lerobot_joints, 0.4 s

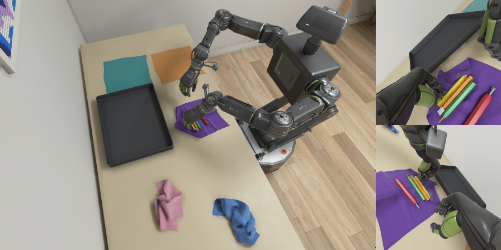R joints 101 40 -98 91 85 -53 23, 578 -124 858, 0 2 -100, 85 53 1, 28, tips 15 25 124, 21 67 126, 4 69 125, -13 67 121, -27 68 109. L joints 97 18 -101 74 68 -60 57, 635 40 822, 0 -1 -100, -99 13 0, 0, tips 14 -40 124, 21 -53 125, 4 -54 125, -13 -54 122, -28 -56 109. Torso joints 255. Base. Camera 861 637 1835, -17 -49 -85, -95 32 0
{"right_j1.pos": 100.5, "right_j2.pos": 39.7, "right_j3.pos": -97.9, "right_j4.pos": 90.6, "right_j5.pos": 85.1, "right_j6.pos": -53.4, "right_j7.pos": 23.0, "right_grip.pos": 29, "right_thumb_x.pos": 15.1, "right_thumb_y.pos": 25.3, "right_thumb_z.pos": 124.3, "right_index_x.pos": 20.8, "right_index_y.pos": 67.3, "right_index_z.pos": 125.8, "right_middle_x.pos": 3.7, "right_middle_y.pos": 68.8, "right_middle_z.pos": 125.4, "right_ring_x.pos": -12.8, "right_ring_y.pos": 66.9, "right_ring_z.pos": 121.5, "right_little_x.pos": -27.2, "right_little_y.pos": 68.4, "right_little_z.pos": 109.2, "left_j1.pos": 97.0, "left_j2.pos": 17.8, "left_j3.pos": -100.6, "left_j4.pos": 73.5, "left_j5.pos": 68.3, "left_j6.pos": -59.9, "left_j7.pos": 57.2, "left_grip.pos": 0, "left_thumb_x.pos": 14.4, "left_thumb_y.pos": -40.3, "left_thumb_z.pos": 123.7, "left_index_x.pos": 21.0, "left_index_y.pos": -53.3, "left_index_z.pos": 125.2, "left_middle_x.pos": 4.2, "left_middle_y.pos": -54.5, "left_middle_z.pos": 125.0, "left_ring_x.pos": -12.5, "left_ring_y.pos": -53.7, "left_ring_z.pos": 121.8, "left_little_x.pos": -27.6, "left_little_y.pos": -56.3, "left_little_z.pos": 109.2, "t1.pos": 255.0, "forward.pos": 0.0, "left.pos": 0.0, "turn_left.pos": 0.0}

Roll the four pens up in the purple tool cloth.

{"right_j1.pos": 100.3, "right_j2.pos": 39.8, "right_j3.pos": -99.4, "right_j4.pos": 100.4, "right_j5.pos": 76.0, "right_j6.pos": -53.9, "right_j7.pos": 37.7, "right_grip.pos": 14, "right_thumb_x.pos": 15.1, "right_thumb_y.pos": 31.3, "right_thumb_z.pos": 124.3, "right_index_x.pos": 20.8, "right_index_y.pos": 59.4, "right_index_z.pos": 125.7, "right_middle_x.pos": 3.7, "right_middle_y.pos": 60.3, "right_middle_z.pos": 125.3, "right_ring_x.pos": -12.7, "right_ring_y.pos": 60.4, "right_ring_z.pos": 121.5, "right_little_x.pos": -27.2, "right_little_y.pos": 62.4, "right_little_z.pos": 109.2, "left_j1.pos": 97.7, "left_j2.pos": 18.6, "left_j3.pos": -100.0, "left_j4.pos": 74.1, "left_j5.pos": 69.0, "left_j6.pos": -60.7, "left_j7.pos": 56.5, "left_grip.pos": 24, "left_thumb_x.pos": 15.0, "left_thumb_y.pos": -27.3, "left_thumb_z.pos": 123.9, "left_index_x.pos": 21.1, "left_index_y.pos": -66.2, "left_index_z.pos": 125.1, "left_middle_x.pos": 4.2, "left_middle_y.pos": -66.1, "left_middle_z.pos": 125.1, "left_ring_x.pos": -12.5, "left_ring_y.pos": -66.7, "left_ring_z.pos": 121.4, "left_little_x.pos": -28.0, "left_little_y.pos": -67.8, "left_little_z.pos": 109.2, "t1.pos": 254.9, "forward.pos": 0.1, "left.pos": -0.2, "turn_left.pos": 0.0}
